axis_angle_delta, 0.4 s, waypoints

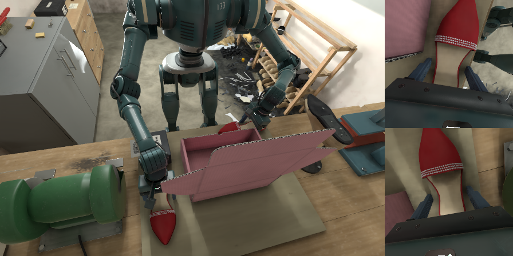R 646 -250 26, 24 -1 -97, -3 -100 0, 81. L 412 179 26, 0 -23 -97, -100 -3 1, 81. Base. Camera 814 -218 663, -56 18 -81, 22 97 7

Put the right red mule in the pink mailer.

right rotation: 0.38 -0.82 0.43 0.1; gripper: 4.1
left position: 0.0 0.0 0.0; rotation: 0.60 0.46 0.65 0.1; gripper: 4.1
base: 0.0 0.0 0.0
